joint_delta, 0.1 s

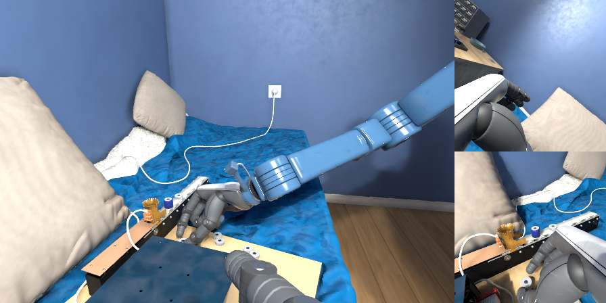R joints 37 26 -58 83 -6 -59 128, 885 -128 31, 53 42 -74, 63 -78 0, 16, tips 22 40 175, 22 93 177, 9 62 104, -14 57 93, -30 55 84. L joints -4 15 8 122 20 -32 75, 740 319 311, 76 -62 -18, -64 -75 -13, 136, tips 21 15 175, 30 -148 177, 6 -149 178, -18 -150 173, -40 -147 146. Torso joints 255. Camera 666 418 447, 19 -93 -32, -98 -19 -2

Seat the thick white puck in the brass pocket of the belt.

R500499500500499498501507t499495501i499504501m500500501r500500501l500500501 L500500500500500500500500
